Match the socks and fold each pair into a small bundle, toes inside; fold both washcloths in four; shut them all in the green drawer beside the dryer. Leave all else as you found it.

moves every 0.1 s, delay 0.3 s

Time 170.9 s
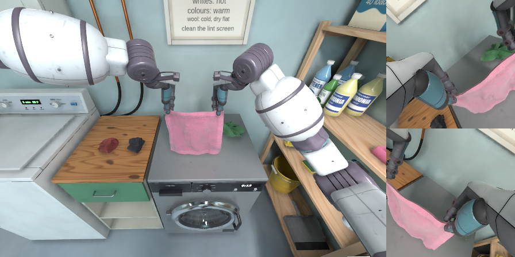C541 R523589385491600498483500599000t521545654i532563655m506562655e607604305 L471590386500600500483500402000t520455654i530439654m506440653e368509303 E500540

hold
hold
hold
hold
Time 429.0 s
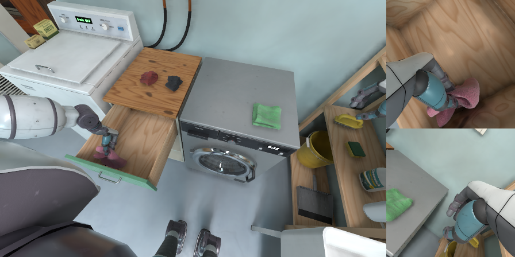C559 R643604331502598517512483598027t521534653i530582654m506582654e649595190 L383695332482578440477437426005t520465656i530440654m506438655e333554283 E517558

L505511514496500502500
L504511512496500502500
L504512512496500501500
L503512512497500501500
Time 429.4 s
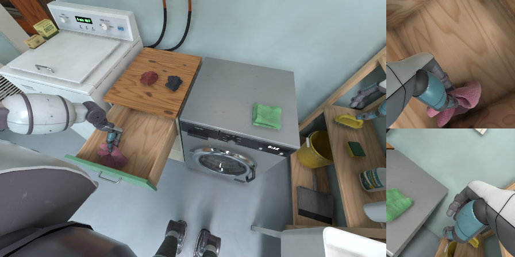C559 R643604331502598517512483598027t521534653i530582654m506582654e649595190 L384699338480574436478433429005t520465656i530440654m506438655e336561288 E517558

L503513511496500501500
L503514510497500502500
L504514509497501502500
L503514509497501501500
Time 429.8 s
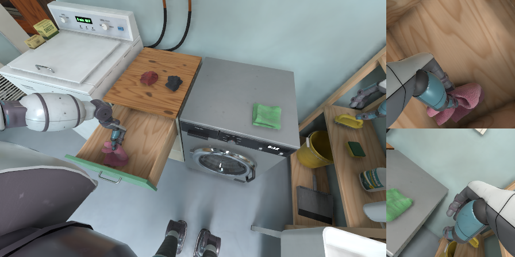C559 R643604331502598517512483598027t521534653i530582654m506582654e649595190 L386704342479571432479429433005t520465656i530440654m506438655e341568293 E517558

L502514508497500501500
L502514507498500501500
L502513506498500501500
L502510505
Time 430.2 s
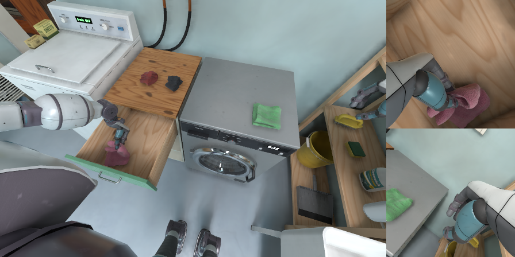C559 R643604331502598517512483598027t521534653i530582654m506582654e649595190 L387709346478567429480426436005t520465656i530440654m506438655e345575297 E517558

L501507503499500500500
L500504502499500500500
hold
hold
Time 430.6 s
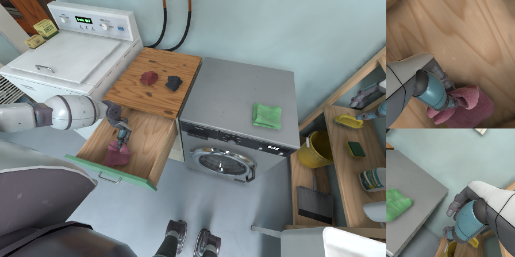C559 R643604331502598517512483598027t521534653i530582654m506582654e649595190 L388714348478565427481424438005t520465656i530440654m506438655e350581300 E517558

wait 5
L500499501t502482495i500502499m500501499
L500498503501500500500t502490497i500489503m500492500
L501497504t501499497i500481501m500480501
L501497504502500500500t501503498i500481501m500485500
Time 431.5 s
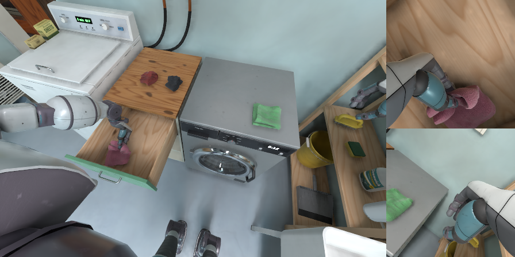C559 R643604331502598517512483598027t521534653i530582654m506582654e649595190 L388714348478564427481423439005t520465656i530440654m506439655e350582301 E517558

L502496504503500499500t501507499i500482499m500484500
L502496506504500499500i500489498m500487500
L502497506504500498500t500502500i500496499m500488500
L502498507505500498500m500491500
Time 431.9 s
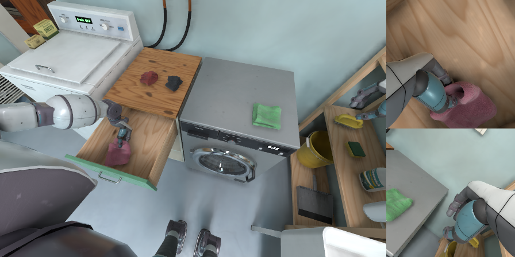C559 R643604331502598517512483598027t521534653i530582654m506582654e649595190 L388714350478565428481424438016t521463653i530426656m506426654e350581301 E517558

L503499508506500498500m500493501
L504499510506500498500
L503500511507500498500m500498501
L503501511507500498500m500500501
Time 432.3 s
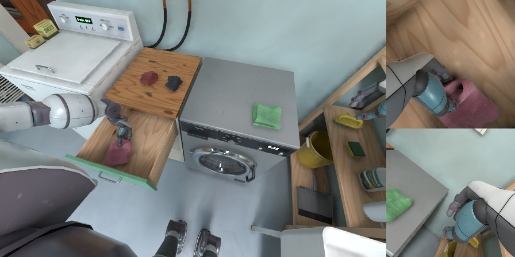C559 R643604331502598517512483598027t521534653i530582654m506582654e649595190 L389712352479570432479429433032t521468653i530416654m506415653e348579300 E517558

L503501511508500497500m500504501
L504500512508500497500m500505500
L504499513508500497500m500505500
L505497513508500498500
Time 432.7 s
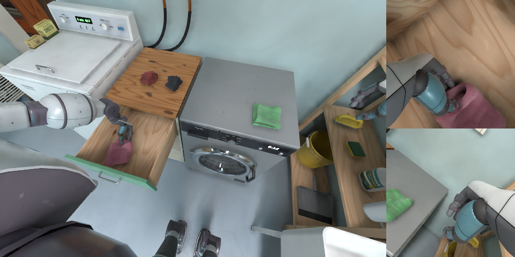C559 R643604331502598517512483598027t521534653i530582654m506582654e649595190 L390712357481577439478436427034t521468653i530417654m506411654e347578298 E517558

L504492509508500498500
L504486505507500498500
L503483502506500498500
L504481501506500498500
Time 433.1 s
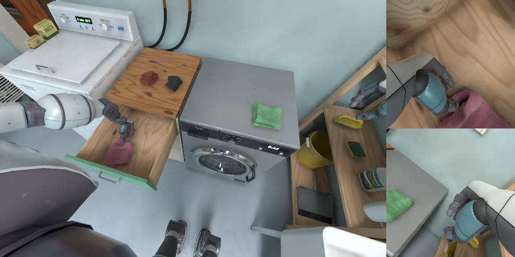C559 R643604331502598517512483598027t521534653i530582654m506582654e649595190 L392712362484583447475445420031t521468653i530417654m506416655e346577297 E517558

L504474495506500498500
L505465490506500498500
L505460486506500498500
L506460485506500498500
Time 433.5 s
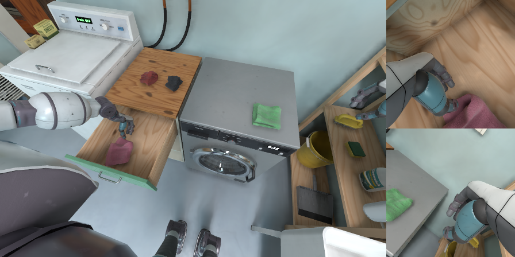C559 R643604331502598517512483598027t521534653i530582654m506582654e649595190 L394706364486588455474453416031t521468653i530417654m506417655e343572294 E517558

L506467486505500498500
L506474489504500498500
L507479491504500498500
L506480492504500498500
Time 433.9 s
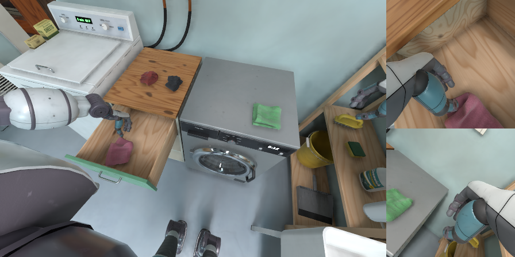C559 R643604331502598517512483598027t521534653i530582654m506582654e649595190 L396692360488592464473462412031t521468653i530417654m506417655e336560288 E517558

L504487494
hold
hold
L500500501
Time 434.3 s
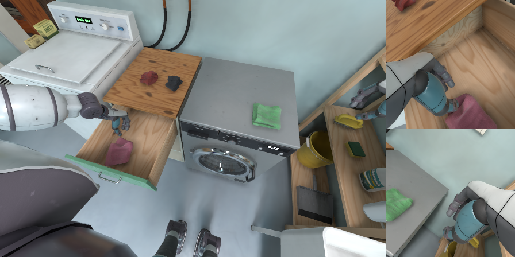C559 R643604331502598517512483598027t521534653i530582654m506582654e649595190 L399682356490595470472468409031t521468653i530417654m506417655e333552282 E517558

hold
hold
L497502500t500502500i500498500m500498500
L495503500501500500500t500505500i500494500m500494500
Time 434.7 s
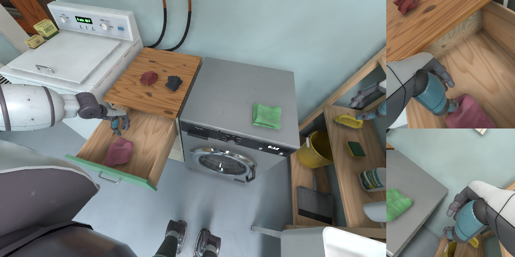C559 R643604331502598517512483598027t521534653i530582654m506582654e649595190 L399681355491595470472469409031t521468653i530417654m506417655e332550282 E517558

L492505500t500509500i500491500m500491500
L490507500501501500500t501511500i500489500m500489500
L487509500501501499500t501512500i500489500m500489500
L487510500502500499500t500512500i500489500m500489500
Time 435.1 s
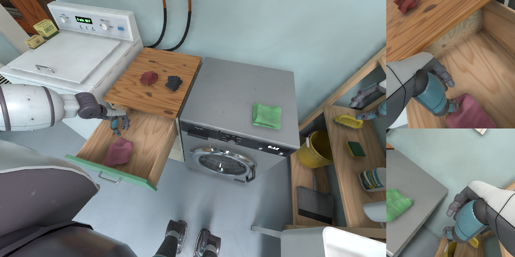C559 R643604331502598517512483598027t521534653i530582654m506582654e649595190 L398681355491595471472469409034t521469653i530415654m506415655e332550282 E517558

L486509501502500499500t500511500i500489500m500489500
L488510501502501500500i500493500
L488510501502501500500
L489511500
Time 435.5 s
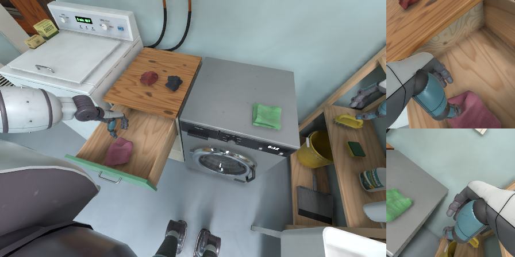C559 R643604331502598517512483598027t521534653i530582654m506582654e649595190 L393684356492596472471471409061t521483653i530401654m506401655e332550281 E517558

L489510500502500499500
L490511501
L490511500502501500500
L492511501502501500500
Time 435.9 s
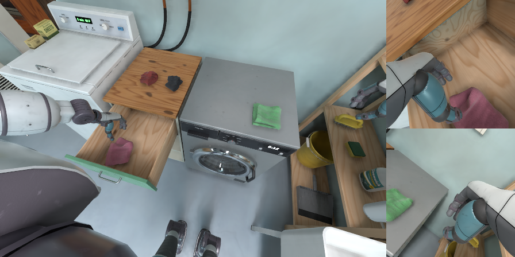C559 R643604331502598517512483598027t521534653i530582654m506582654e649595190 L389688356492596475470473408075t521490653i530394654m506394655e332550281 E517558

L492511500
L493512500502500499500
L494512500502501499500
L495512501502501499500
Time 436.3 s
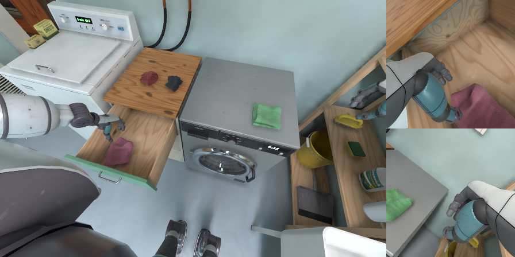C559 R643604331502598517512483598027t521534653i530582654m506582654e649595190 L385693356492597477469476408075t521490653i530394654m506394655e332551281 E517558

L496512501
L496513500502500500500
L497512500502500500500
L498512499502501499500
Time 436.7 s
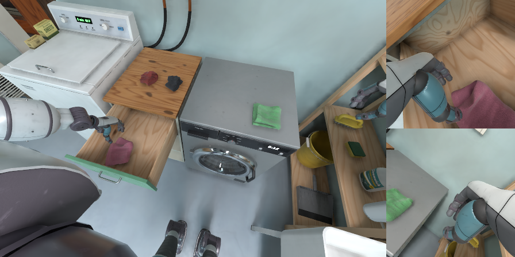C559 R643604331502598517512483598027t521534653i530582654m506582654e649595190 L382698357493598480468478408075t521490653i530394654m506394655e332554281 E517558

L499512500
L499513500
L500513500e504508506
L500514500
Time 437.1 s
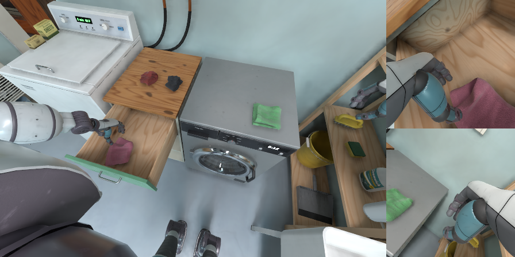C559 R643604331502598517512483598027t521534653i530582654m506582654e649595190 L381702356494598482467481408075t521490653i530394654m506394655e333557282 E517558

L500513501
L500515499
L499513500
L500512500
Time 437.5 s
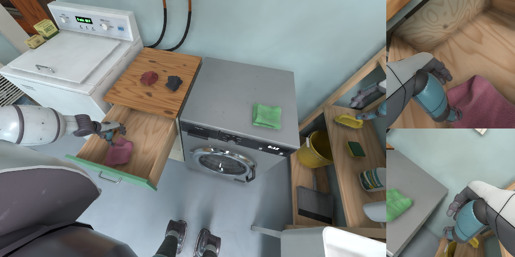C559 R643604331502598517512483598027t521534653i530582654m506582654e649595190 L381708357494598482467481408075t521490653i530394654m506394655e334560284 E517558

L501509500
L500507501
hold
hold
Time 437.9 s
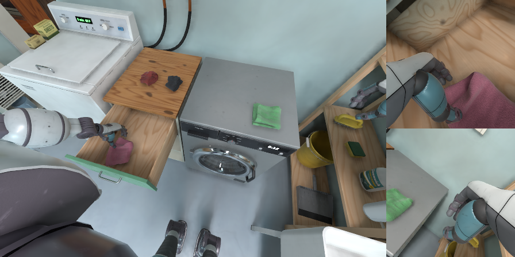C559 R643604331502598517512483598027t521534653i530582654m506582654e649595190 L381713356494598482467481408075t521490653i530394654m506394655e336564285 E517558

hold
Lt500496500i500502500m500502500
L501501501499500501500t500493500i500506500m500505500
L501501502498500501500t500490500i500509500m500509500
L502500502498500501500t500488500i500511500m500511500
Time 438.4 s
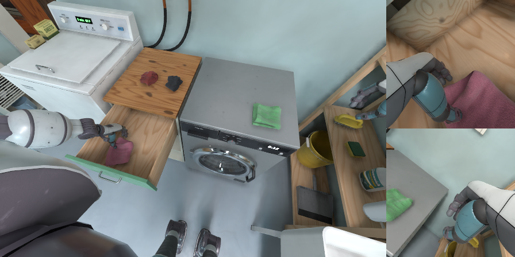C559 R643604331502598517512483598027t521534653i530582654m506582654e649595190 L381715357494598482467481408075t521490653i530394654m506394655e336566285 E517558

L501500502498499501500t500489500i500512500m500511500
L501500502497499501500t500490500i500511500m500511500
L501500503497499501500t500491500i500511500m500511500
L502500504497500501500t500491500i500505500m500506500
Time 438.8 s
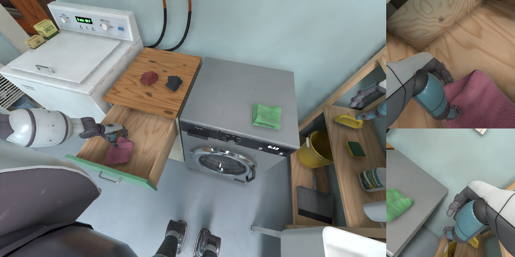C559 R643604331502598517512483598027t521534653i530582654m506582654e649595190 L381715357493598480467479408058t522481653i530403654m506402655e337566286 E517558

L502500504497500501500t500497500i500505500m500505500
L501500505497499501500t500496500
L500500504497499501500t500496499i500504499m500503499
L501500504497499501500t501485497i500509498m500506498
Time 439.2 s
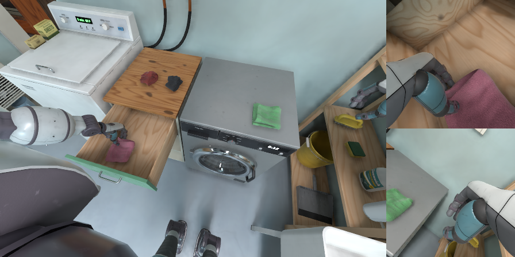C559 R643604331502598517512483598027t521534653i530582654m506582654e649595190 L382715358492597477468475408035t522471654i530415655m506415655e338566288 E517558

L502500505496500502500t501481495i500512497m500508498
L502501505495500502500t501487496i500508498m500505498
L502500505495499502500t500495499i500503500m500503500
L501501504495499502500t500500501i500501500m500501500
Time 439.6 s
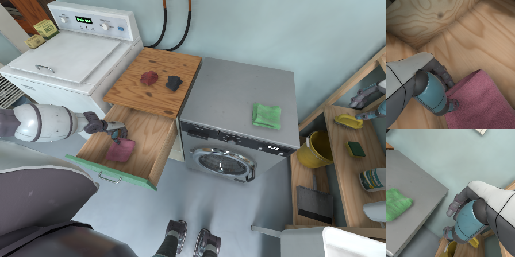C559 R643604331502598517512483598027t521534653i530582654m506582654e649595190 L382715360491596472470471409025t522465653i530420654m506419654e339567290 E517558

L502501504494499502500t500502501i500499501m500500501
L502501505494499502500
L501500504495499501500m500501501
Lt500501500
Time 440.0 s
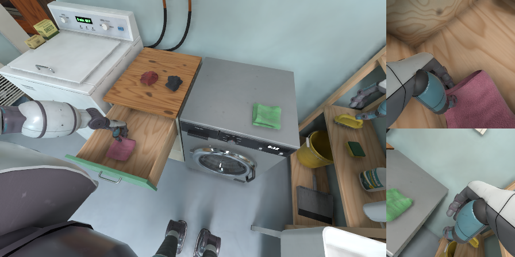C559 R643604331502598517512483598027t521534653i530582654m506582654e649595190 L383715361489593466471464411014t522459652i530425653m506423653e340569292 E517558

Lm500501500
L500500500t500501501i500500501
hold
Lt500501500
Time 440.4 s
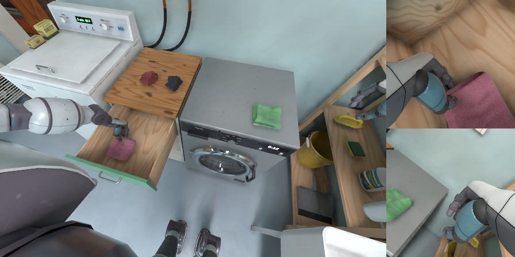C559 R643604331502598517512483598027t521534653i530582654m506582654e649595190 L383715362488591459473458414017t522461652i530424654m506423654e342571294 E517558

Lt500499500m500501500
L500499502
L501497503t500499500
L502493505
L502490506
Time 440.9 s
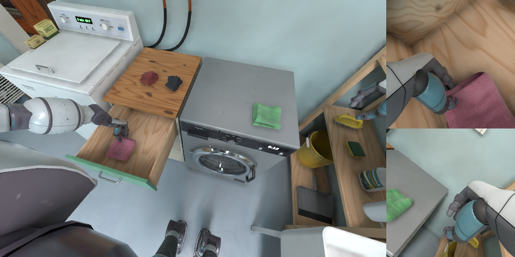C559 R643604331502598517512483598027t521534653i530582654m506582654e649595190 L383715362488591460473458414018t522462653i530423655m506424654e342571294 E517558

L502487505
L502486503501500500500
L502486501503500499500
L502485500503500499500
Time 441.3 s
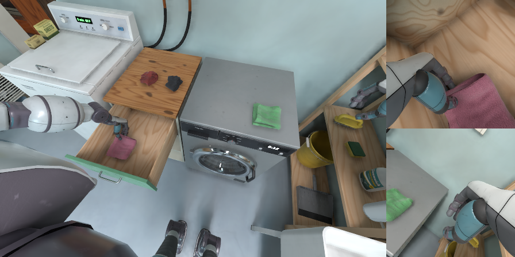C559 R643604331502598517512483598027t521534653i530582654m506582654e649595190 L384712364488591460473458413018t522462653i530423655m506424654e342570295 E517558

L501487499502500499500t500501500i500498499m500497500
L501489500502500499500t500504500i500495499m500493500
L501493500i500495500
hold
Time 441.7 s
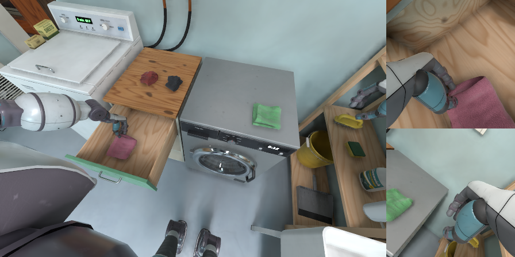C559 R643604331502598517512483598027t521534653i530582654m506582654e649595190 L385706365488592463473461412017t522462653i530423655m506424654e340567293 E517558

hold
Lt500501500i500499500
hold
L500499499t500502500i500498500m500499500
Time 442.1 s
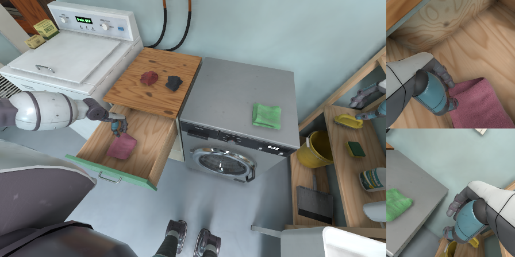C559 R643604331502598517512483598027t521534653i530582654m506582654e649595190 L385704365489593464472462412027t521466653i530418655m506418654e339564291 E517558

L500493498501500500500t500505500i500495500m500495500
L501486496503500500500t500509500i500492500m500492500
L503477493505500499500t500511500i500490500m500490500
L505470490506500498500t500509500i500491500m500492500
L507464490507500497500m500495500
L510462489508500497500
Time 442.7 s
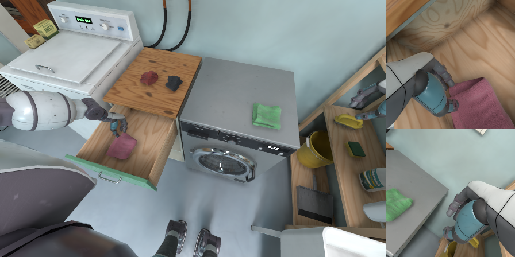C559 R643604331502598517512483598027t521534653i530582654m506582654e649595190 L385701364489593466472464411036t521470653i530413655m506413654e338562290 E517558

L512463490508500497500
L514464491507500497500
L516466493506500497500
L518467494506500498500
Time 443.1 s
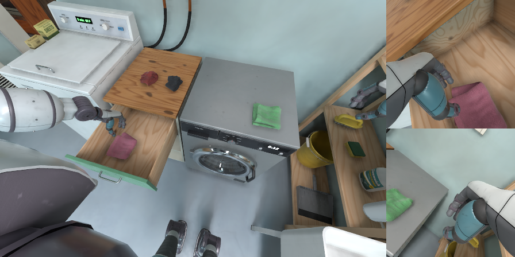C559 R643604331502598517512483598027t521534653i530582654m506582654e649595190 L388688361492597475471474408053t521479653i530405655m506405654e333551283 E517558

L521467495505500498500
L525467496505500498500
L528467495504500498500
L531469494504500498500
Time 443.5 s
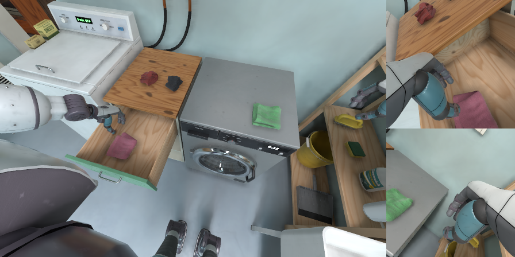C559 R643604331502598517512483598027t521534653i530582654m506582654e649595190 L394674358495599485471484406054t521479653i530404655m506405654e330542277 E517558

L532471495504500499500
L533474495505500499500
L534477495505500498500
L535481495504500498500
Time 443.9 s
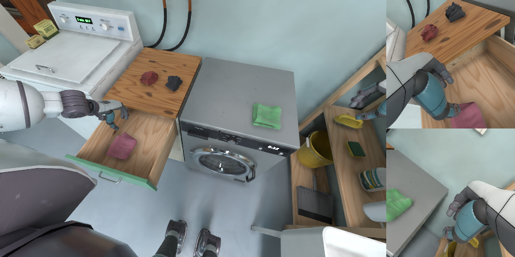C559 R643604331502598517512483598027t521534653i530582654m506582654e649595190 L405661356497600492470491405054t521479653i530404655m506405654e329537273 E517558

L535485496503500499500
L535488496503500499500
L536490497
L537491498502500499500
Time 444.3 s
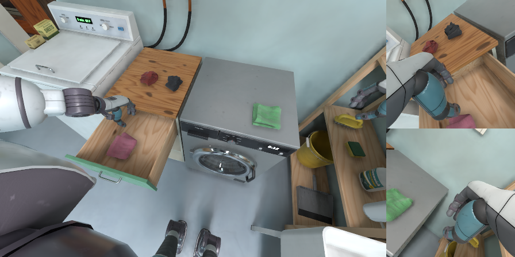C559 R643604331502598517512483598027t521534653i530582654m506582654e649595190 L419651355499600498470498404054t521479653i530404655m506405654e329537274 E517558

L538492499
L539492500
L540493500501500500500e513524527
L541493500502500499500
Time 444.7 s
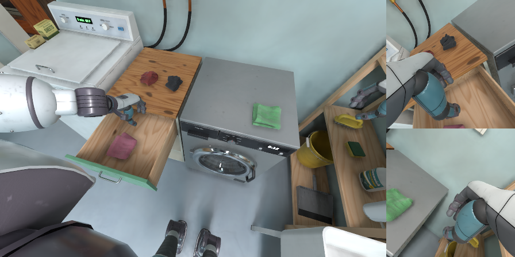C559 R643604331502598517512483598027t521534653i530582654m506582654e649595190 L433646354500600502471502404054t521479653i530404655m506405654e331544280 E517558

L543493501
L544493501502501500500
L542495502
L543495502502500500500
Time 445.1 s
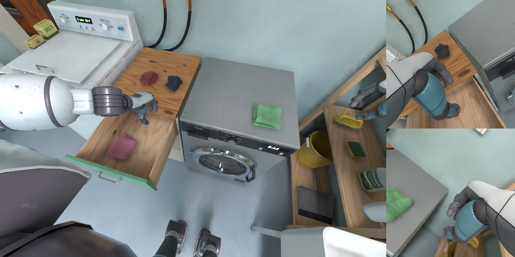C559 R643604331502599517512483598027t521534653i530582654m506582654e649595190 L449643353501600503471504404054t521479653i530404655m506405654e336553289 E517558

L543496502
L543497501502500499500e530526531
L542497501
L541497501502500499500
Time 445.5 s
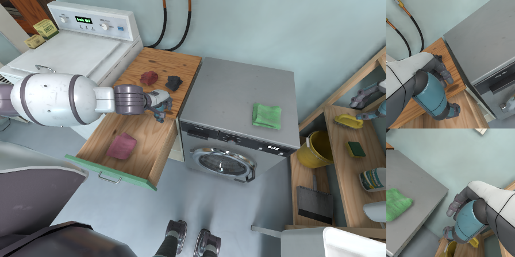C559 R643604331502598517512483598027t521534653i530582654m506582654e649595190 L466641354501600506470506405054t521479653i530404655m506405654e345565302 E517558

L541498500501500499500
L541499501501500498500
L541499501e535519523
L540498501500501498500e535517521
